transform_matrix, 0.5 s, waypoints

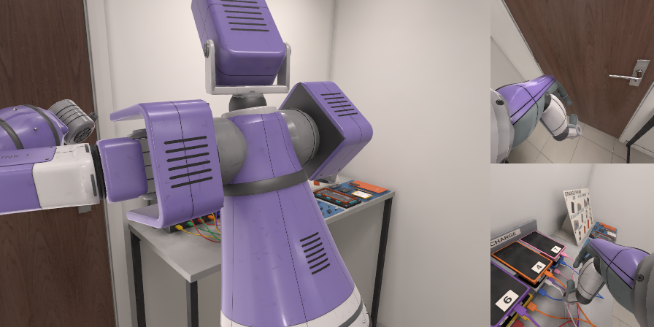R 489 -330 1028, 34 7 -94, 15 -99 -1, 17, tips 17 25 107, 17 70 108, 7 43 74, -10 40 66. L 419 261 1133, 24 -25 -94, -71 -71 0, 12, tips 18 -28 106, 18 -66 108, 6 -44 74, -10 -40 66. Base. Camera -469 435 1428, 74 -62 -27, -64 -77 1
right matrix: 0.928 0.155 0.340 0.489 0.141 -0.988 0.066 -0.330 0.346 -0.013 -0.938 1.028; gripper: 0.017; thumb: 0.017 0.025 0.107; index: 0.017 0.070 0.108; middle: 0.007 0.043 0.074; ring: -0.010 0.040 0.066
left matrix: 0.662 -0.709 0.242 0.419 -0.665 -0.705 -0.247 0.261 0.346 0.003 -0.938 1.133; gripper: 0.012; thumb: 0.018 -0.028 0.106; index: 0.018 -0.066 0.108; middle: 0.006 -0.044 0.074; ring: -0.010 -0.040 0.066
base: 0.000 0.000 0.000

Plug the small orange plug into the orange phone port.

right matrix: 0.815 0.493 0.304 0.448 0.459 -0.870 0.178 -0.292 0.352 -0.005 -0.936 1.091
left matrix: 0.663 -0.709 0.242 0.420 -0.665 -0.705 -0.247 0.262 0.345 0.003 -0.939 1.132; gripper: 0.013; thumb: 0.018 -0.027 0.107; index: 0.018 -0.066 0.107
